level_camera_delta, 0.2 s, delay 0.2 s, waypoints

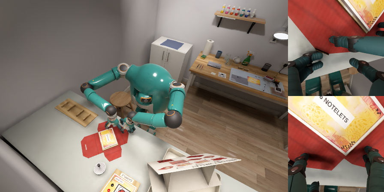R -171 966 632, 1 100 5, -92 0 38, 126, tips 0 -75 146, 12 75 146, -12 74 147. L -79 950 640, -23 94 27, -79 -34 51, 59, tips 0 39 137, 12 -37 138, -12 -37 138. Base. Camera 981, 5 68 73, 100 -7 0

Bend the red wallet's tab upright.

R499509501501500500492t500507503i500487504m500497501 L495502498500501500499t500500499i500503500m500499501 B500500500
